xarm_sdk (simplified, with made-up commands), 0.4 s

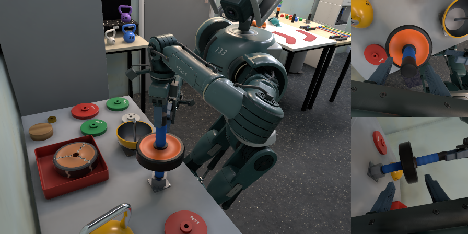R 297 86 930, 26 97 0, 0 0 100, 62. L 343 240 1062, 0 0 -100, -34 -94 0, 67. Base. Camera 441 909 1507, -17 -82 -55, -98 17 6
right.set_servo_cartesian([296.9, 85.6, 930.3, 89.9, -0.3, 164.9])
right.set_gripper_position(478)
left.set_servo_cartesian([342.6, 239.7, 1061.9, 180.0, 0.2, -20.1])
left.set_gripper_position(518)
base.move(0.0, 0.0, 0.0)

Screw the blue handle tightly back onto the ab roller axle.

right.set_servo_cartesian([297.0, 85.5, 930.2, 89.9, -0.3, 164.9])
left.set_servo_cartesian([342.8, 239.7, 1134.9, 180.0, 0.1, -20.1])
left.set_gripper_position(655)
base.move(0.1, 0.0, 0.0)
